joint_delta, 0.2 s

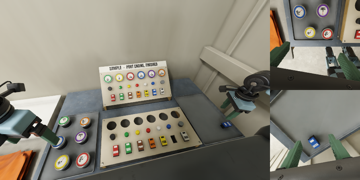R joints 93 95 -91 108 -93 80 -52, 320 -546 980, 0 0 -100, 91 -42 1, 60. L joints 98 62 -66 139 105 -105 64, 286 250 1120, -1 0 -100, -24 -97 1, 110. Torso joints 501. Base. Head -11 44. Camera 116 -16 1430, 71 -14 -69, -20 -98 0

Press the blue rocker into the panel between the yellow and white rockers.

R500502500502499500501500 L501500500502501500502500 B499500500 E500500
